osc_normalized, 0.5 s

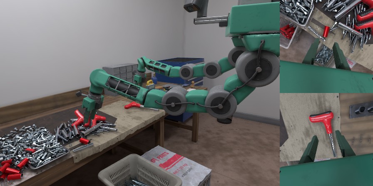R 714 -426 149, 24 -4 -97, -19 -98 0, 54. L 719 219 148, 35 -1 -94, -2 -100 0, 42. Base. Camera 116 963 531, 37 -89 -26, -93 -38 -3

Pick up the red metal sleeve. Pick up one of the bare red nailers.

[0.002, 0.000, -0.271, 0.000, 0.000, 0.000, -0.02, 0.001, 0.000, -0.271, 0.000, 0.000, 0.000, 0.20, 0.000, 0.000, 0.000]
